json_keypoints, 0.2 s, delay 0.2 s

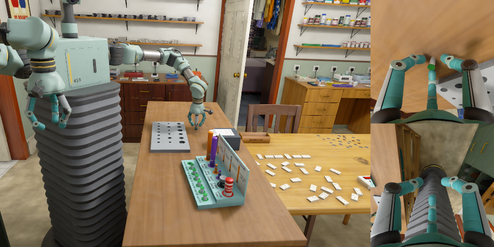R 391 -321 303, 1 0 -100, -95 -32 -1, 43, tips 0 -29 147, 26 15 147, -25 15 146. L 378 521 26, -7 14 -99, 49 -86 -16, 35, tips 0 28 148, 21 -12 147, -21 -12 147. Base. Camera 1080 -676 592, -51 78 -37, 83 56 4
{"right": {"points": [389.9, -321.6, 422.8, 420.4, -311.0, 303.0, 360.9, -331.2, 302.6], "thumb": [0.0, -29.5, 146.5], "index": [25.7, 15.0, 146.8], "middle": [-24.9, 14.7, 146.1]}, "left": {"points": [387.1, 504.3, 144.3, 391.8, 497.3, 21.5, 364.8, 544.3, 30.0], "thumb": [0.0, 28.3, 148.0], "index": [20.7, -12.1, 146.7], "middle": [-20.7, -12.2, 146.5]}, "base": [0.0, 0.0, 0.000]}

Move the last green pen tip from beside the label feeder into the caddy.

{"right": {"points": [390.0, -321.5, 422.7, 420.6, -310.9, 303.0, 361.0, -331.1, 302.5], "thumb": [0.0, -29.2, 146.5], "index": [25.9, 15.2, 146.9], "middle": [-25.0, 14.9, 146.1]}, "left": {"points": [376.9, 523.5, 147.4, 390.9, 501.5, 27.4, 364.6, 547.2, 27.5], "thumb": [0.0, 24.4, 147.2], "index": [20.8, -12.2, 146.6], "middle": [-20.8, -12.3, 146.5]}}
